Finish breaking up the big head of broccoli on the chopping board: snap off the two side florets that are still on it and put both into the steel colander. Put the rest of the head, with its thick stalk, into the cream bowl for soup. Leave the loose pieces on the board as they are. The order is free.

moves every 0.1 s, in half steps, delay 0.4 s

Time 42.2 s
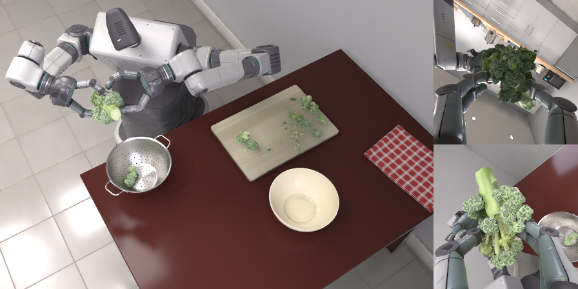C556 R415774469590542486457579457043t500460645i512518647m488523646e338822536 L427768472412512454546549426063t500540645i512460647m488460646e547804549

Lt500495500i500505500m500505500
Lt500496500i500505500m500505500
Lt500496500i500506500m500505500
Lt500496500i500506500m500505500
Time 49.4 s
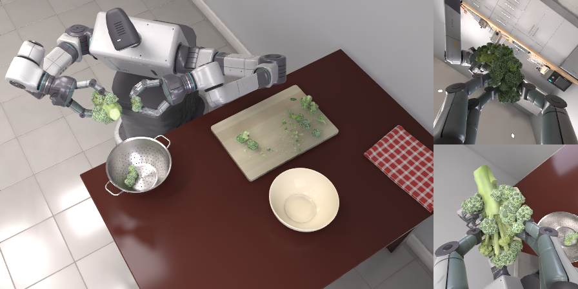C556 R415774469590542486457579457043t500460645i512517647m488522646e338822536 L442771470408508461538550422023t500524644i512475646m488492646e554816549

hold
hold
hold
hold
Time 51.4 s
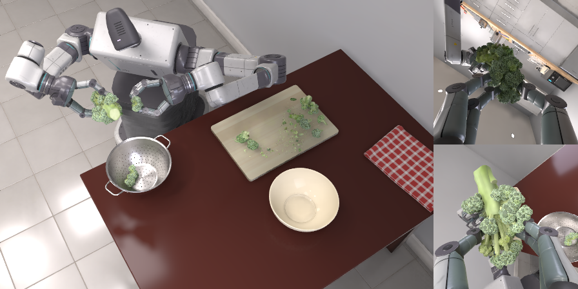C556 R415774469590542486457579457043t500460645i512517647m488522646e338822536 L442770470408508461538550422023t500524644i512475646m488492646e554816549

hold
hold
hold
hold
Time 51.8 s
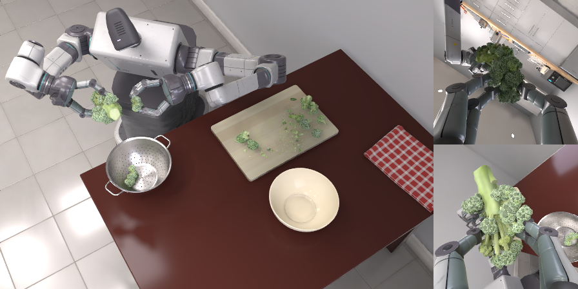C556 R415774469590542486457579457043t500460645i512517647m488522646e338822536 L442771470408508461538550422023t500524644i512475646m488492646e554816549

hold
hold
hold
L499498504
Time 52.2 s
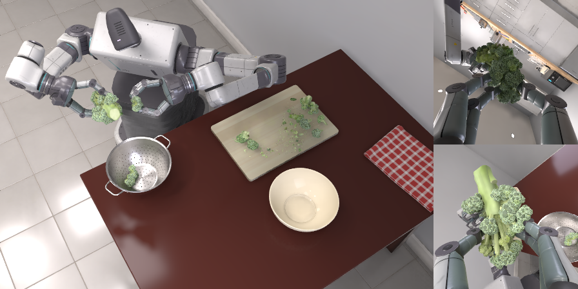C556 R415774469590542486457579457043t500460645i512517647m488522646e338822536 L442771470408508461538550422023t500524644i512475646m488492646e554816549

R498498503494498498500 L499508504495504494500
R499500502485494497500 L498520506489508487500t500480492m500513494
R497504500476490495500 L495532507487512481500e494508484
R497506500470488494500 L495540507483514476500e493508483
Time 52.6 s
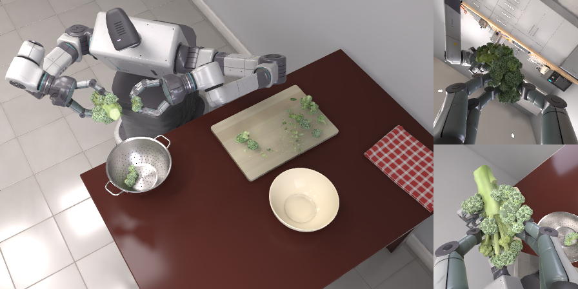C556 R415774469590542486457579457043t500460645i512517647m488522646e338822536 L442770470408508461538550422023t500524644i512475646m488492646e554816549

R497506498467488494500 L495544507481516472500
R497506498466488493500 L495546507479516471500
R499502502466488493500 L496546509479516471500
R499504502467488494500 L497546510480516473500
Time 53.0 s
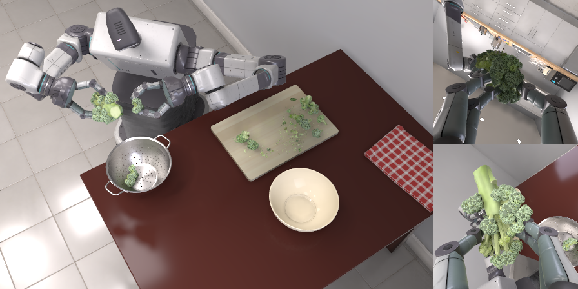C556 R415775469591539486460576449043t500460645i512517647m488522646e337825536 L442775471407513464538542418023t500523644i512475646m488492646e554817549

R498506499467488494500 L496546509480516473500
R500506497466488493500 L495546507479516471500
R498506496466488493500 L494546508479518471500
R498506499466486493500e504520498 L494546508479518471500
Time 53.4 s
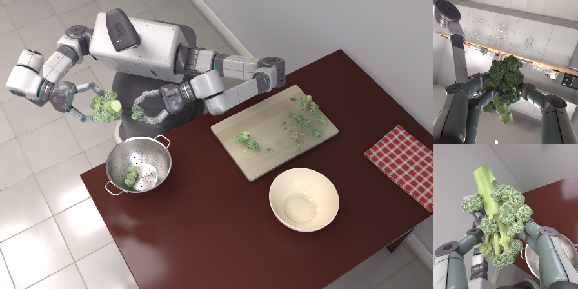C556 R415777468594531486469563429043t500460645i512517647m488522646e336832534 L442786472408528472534522409023t500523644i512475646m488492646e553817547

R498506499467486494500 L496546509479516471500e489494485
R498504499466488493500 L496546509479516471500
R498506499467488494500 L496548509481516472500
R500506497467488494500 L494546508481516472500
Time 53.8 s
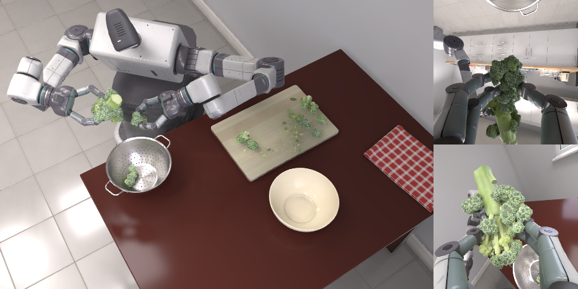C556 R415778467596523487478544413043t500460645i512517647m488522646e336838533 L441797473412542478525502403023t500523644i512475646m488492646e552816546

R500506497466488493500 L494546508479516471500
R498506499466488493500 L495546511479516471500
R498506499467486494500 L495546511479516471500
R498504499467486494500 L496546509479516471500
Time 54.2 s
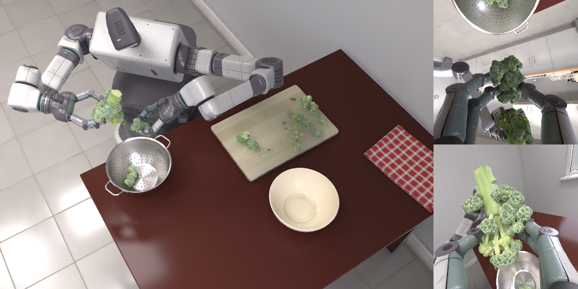C556 R415780466598516492488523403043t500459645i512517647m488522646e337841533 L441807474420557481512484402023t500523644i512475646m488492646e550815544

R498504499466488493500 L494546508480516473500
R498506499466488493500 L493546510480516473500
R500506497466488493500 L493548510479516471500
R500504497467488494500 L495546511479516471500e485492487
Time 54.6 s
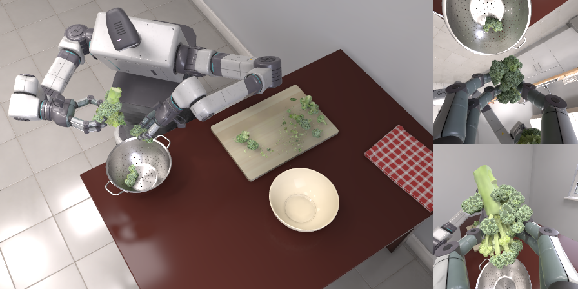C556 R415782465599510498498499400043t500459645i512517647m488522646e340844532 L440818476431570480496469405023t500523644i512475646m488492646e548813543

R498502499469488495500 L496548509479516471500
R500502500473490496500 L496548509479516471500
R497500500479492495500 L495546511479518471500
R499500502485494497500 L493550510481516472500
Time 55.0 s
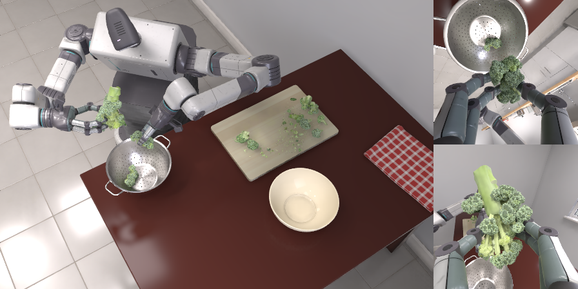C556 R415784464600506505506474404043t500459645i512517647m488522646e343845531 L439829477443579477477458412023t500523644i512475646m488492646e547810543

R499498502491498499500 L488568504481514474500
R499498504 L483586496483512478500
L480598486489508487500
L477600481e475514460
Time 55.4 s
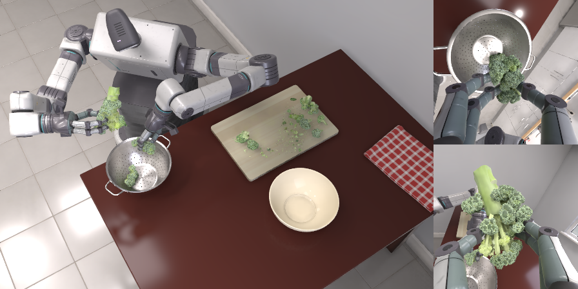C556 R415785463599503512512455412043t500459645i512517647m488522646e347843531 L439841478459586470455452424023t500523644i512475646m488492646e544807541

L481584482
L483566486500500500500t500479490i500516495
L487548491t500479491m500513495
L490534493t500480492i500515496
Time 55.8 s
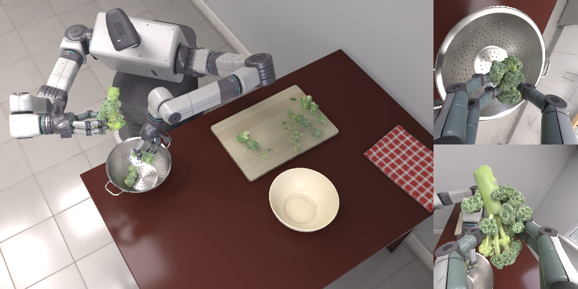C556 R415785463599503513513452413043t500459645i512517647m488522646e347843531 L436858476468588464444452432023t500523644i512475646m488492646e540806538

L492528494t500481492
L493522495
L496514499t500480491i500518494m500514493
Lt500490496m500514492
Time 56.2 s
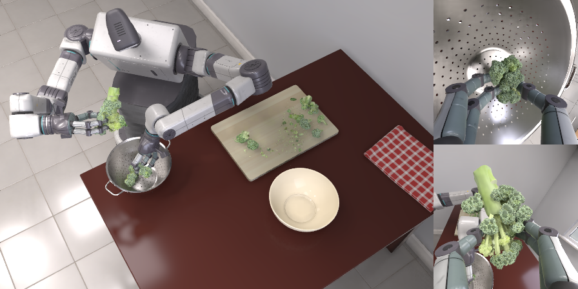C556 R416785463599504513513452413043t500459645i512517647m488522646e347843531 L433874472468588464444452433023t500523643i512475646m488491647e536808532

Lt500488497i500509498m500519491
Ri500471485 Li500505500m500520491
Lt500487496
Lt500485494i500506499m500521490
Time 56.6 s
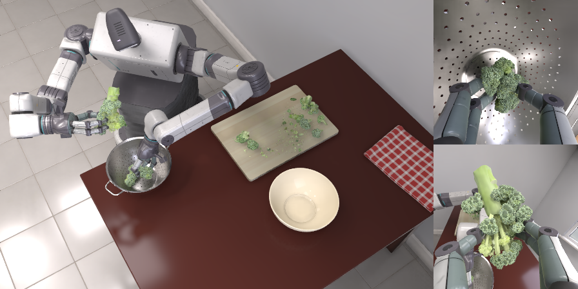C556 R415785463599504512513452413043t500459645i512517647m488522646e347843531 L432879471468588464444452433009t500515641i512484644m488494646e535808531

hold
L500496500t500484493i500507498m500522489
hold
hold
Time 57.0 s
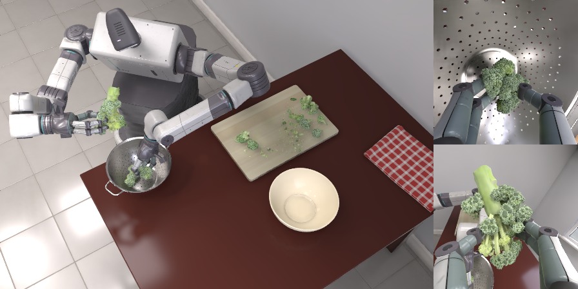C556 R416785463599504513513452413043t500459645i512517647m488522646e347843531 L432879471468588464444452433008t500516642i512487644m488495646e535808531

hold
L499498502t500486494i500505498m500519490
Lt500494498i500502500m500508497
Lt500501500i500499500m500499500
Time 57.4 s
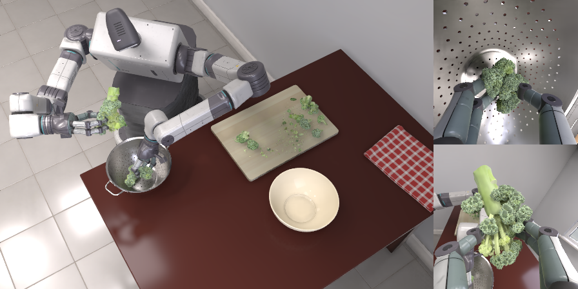C556 R416785463599504513513452413043t500459645i512517647m488522646e347843531 L432879471468588464444452433007t500515642i512487645m488496647e535808531

Lt500501500i500499500
R498496503 Lt500502500i500498500m500499500
Lt500502500i500498500m500498500
Lt500505500i500495500m500495499
